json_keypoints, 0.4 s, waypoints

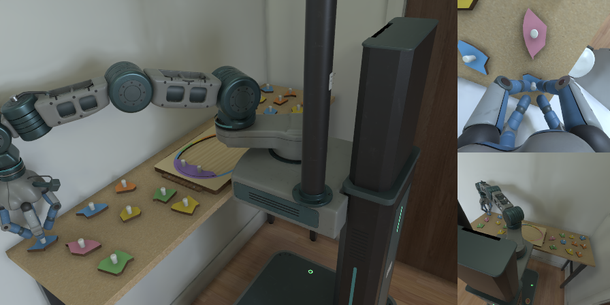R 476 543 858, 0 -1 -100, 34 94 -1, 24, tips 0 -22 157, 21 0 157, 0 21 158, -22 0 157. Base. Camera -339 800 1454, 53 -67 -52, -81 -58 -8
{"arm": {"points": [475.8, 543.6, 977.5, 468.3, 522.3, 857.6, 483.3, 563.6, 857.4], "thumb": [0.0, -21.7, 157.5], "index": [21.4, 0.0, 157.3], "middle": [0.0, 21.2, 157.7], "ring": [-21.6, 0.0, 157.4]}, "base": [0.0, 0.0, 0.000]}

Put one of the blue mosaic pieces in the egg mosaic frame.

{"arm": {"points": [478.5, 544.2, 956.8, 471.3, 522.9, 836.8, 486.6, 565.1, 836.8], "ring": [-21.7, 0.0, 157.4]}}
